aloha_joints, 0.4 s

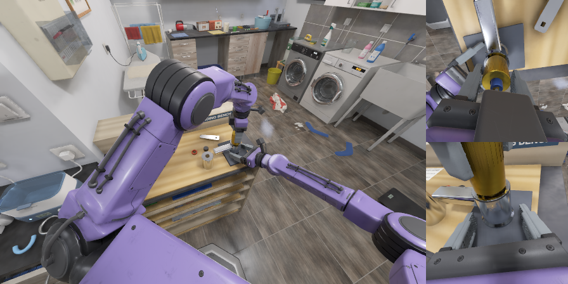R joints 78 21 76 80 -29 -9 112, 581 117 41, 33 86 -39, 93 -35 0, 78. L joints 134 -15 1 74 30 -70 141, 590 138 134, 0 0 -100, 89 45 0, 53. Torso joints 755. Base. Head 26 48. Camera 116 33 610, 60 29 -74, 44 -90 0
[2.342, -0.254, 0.014, 1.292, 0.528, -1.221, 2.468, 0.57, 1.353, 0.363, 1.319, 1.389, -0.513, -0.150, 1.963, 0.83, 0.755, 0.000, 0.000, 0.000, 0.452, 0.838]

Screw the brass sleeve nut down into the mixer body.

[2.319, -0.194, 0.077, 1.265, 0.428, -1.234, 2.133, 0.37, 1.357, 0.339, 1.286, 1.355, -0.511, -0.161, 1.974, 0.83, 0.754, 0.000, 0.000, 0.000, 0.452, 0.838]
